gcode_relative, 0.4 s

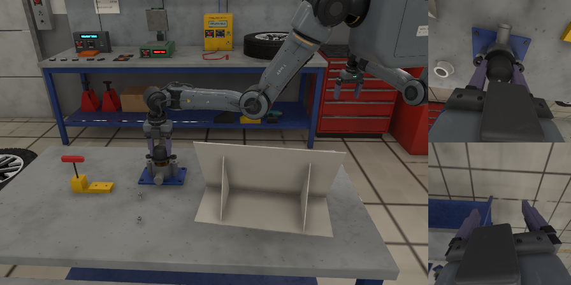R 526 -170 1021, 9 1 -100, 0 -100 -1, 94. L 237 726 972, 1 0 -100, 24 97 1, 53. Base. Camera -823 692 1554, 87 -14 -47, -17 -99 -2

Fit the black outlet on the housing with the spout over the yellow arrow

T2 G91 G1 X-0.1 Y0.0 Z-15.4 A0.0 B0.0 C0.0 S42.7
